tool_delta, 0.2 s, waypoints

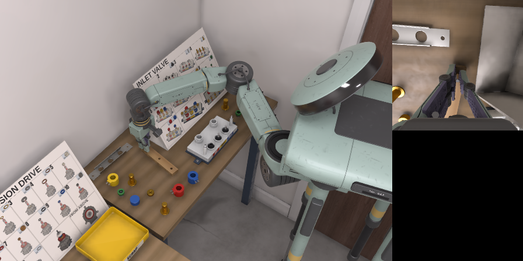R -166 1381 1153, 3 100 6, 58 -7 81, 6. Base. Camera 2178, 1 75 66, 100 -2 0

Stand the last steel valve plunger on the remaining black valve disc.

R500501486500500500494 B500500500
